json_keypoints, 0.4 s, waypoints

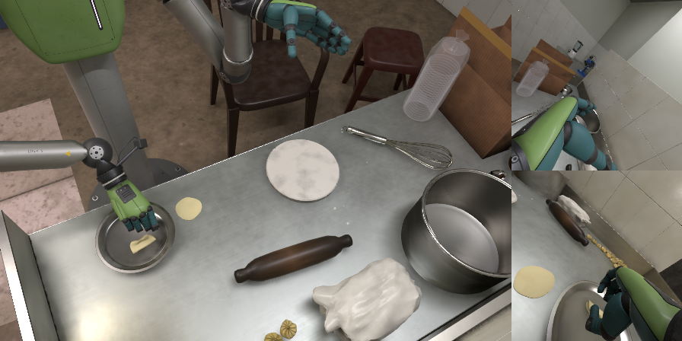R 535 29 52, 25 7 -97, 91 32 26, 13, tips 17 27 106, 17 66 107, 6 44 74, -10 41 65, -22 40 58. L 513 445 484, 99 -3 -16, -2 -100 3, 96, tips 15 12 123, 21 -106 124, 4 -106 125, -13 -107 122, -28 -104 102. Camera 1025 75 978, -49 25 -83, 38 92 5
{"right": {"points": [505.6, 20.6, 168.0, 520.4, 23.7, 47.8, 550.2, 34.1, 56.2], "thumb": [17.5, 27.4, 106.1], "index": [17.4, 66.4, 107.4], "middle": [6.4, 43.7, 73.9], "ring": [-9.9, 41.1, 64.6], "little": [-21.8, 39.6, 58.4]}, "left": {"points": [394.7, 448.5, 503.3, 511.7, 387.0, 485.9, 514.5, 502.9, 481.9], "thumb": [15.0, 12.0, 123.1], "index": [21.1, -105.6, 124.2], "middle": [3.9, -106.2, 125.3], "ring": [-12.6, -106.9, 121.5], "little": [-28.2, -104.4, 102.2]}}

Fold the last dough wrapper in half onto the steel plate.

{"right": {"points": [476.4, 119.4, 148.1, 467.5, 111.8, 27.5, 493.5, 132.3, 28.9], "thumb": [17.4, 27.3, 106.1], "index": [17.3, 65.9, 107.4], "middle": [6.4, 44.0, 73.4], "ring": [-9.9, 40.1, 65.7], "little": [-21.4, 38.6, 59.8]}, "left": {"points": [394.8, 448.5, 503.3, 511.7, 387.0, 485.9, 514.6, 502.9, 482.0]}}
